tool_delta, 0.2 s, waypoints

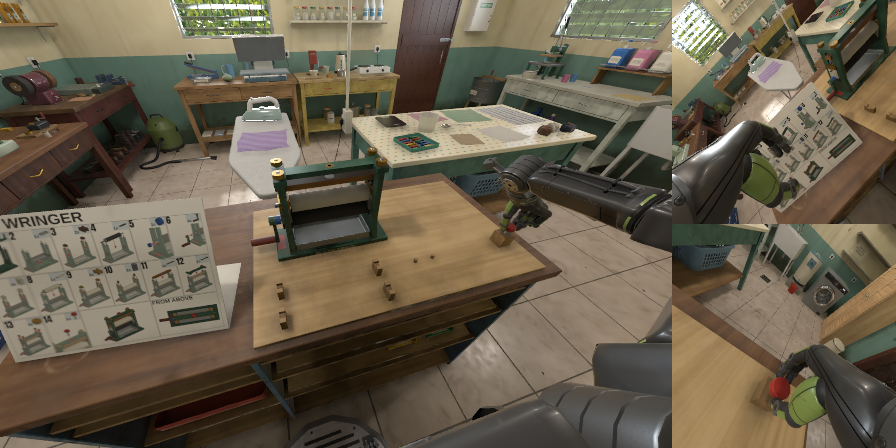R 512 446 484, 0 100 0, 97 0 26, 27, tips 15 27 124, 24 69 125, 6 68 125, -10 42 56, -22 42 51. L -408 186 146, 0 100 0, 1 0 -100, 40, tips 14 -20 124, 24 -74 126, 7 -75 125, -10 -40 66, -22 -40 59. Base. Head -16 42. Camera 526, 0 67 74, 100 0 0

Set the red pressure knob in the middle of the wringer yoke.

R521423420500500453484t501511498i499492498m500494499r500500500l500500500 L500501500500500500501t500500500i500500500m500500500r500500500l500500499 B500501499
